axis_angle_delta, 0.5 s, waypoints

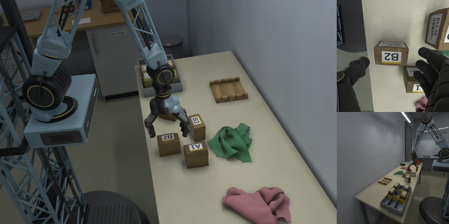R 459 23 118, 1 1 -100, 99 12 1, 103, tips 0 -64 176, 30 62 178, 0 62 179, -30 62 178. Camera 502 -1017 1019, -3 79 -61, 100 -4 -9

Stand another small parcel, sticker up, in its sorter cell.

position: -0.3 0.0 -3.0; rotation: -0.45 0.59 -0.67 0.7; gripper: 10.4; thumb: 0.0 0.0 0.0; index: 0.0 0.0 0.0; middle: 0.0 0.0 0.0; ring: 0.0 0.0 0.0
